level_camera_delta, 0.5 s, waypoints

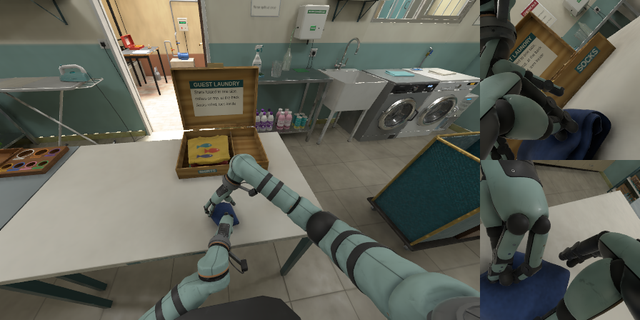R -62 545 321, 3 100 1, -90 3 -43, 81, tips 13 -10 103, 18 87 105, 3 89 106. L -29 570 285, 5 82 57, -8 57 -82, 0, tips 10 -48 101, 18 -37 104, 2 -40 105. Base. Head -9 37. Camera 1409, 1 68 74, 100 -1 0

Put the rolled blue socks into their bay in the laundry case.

R498526496500500500500t500499501i500502500m500500500 L499499500501500499500t504497498i498507496m502504497 B500500500 E500500
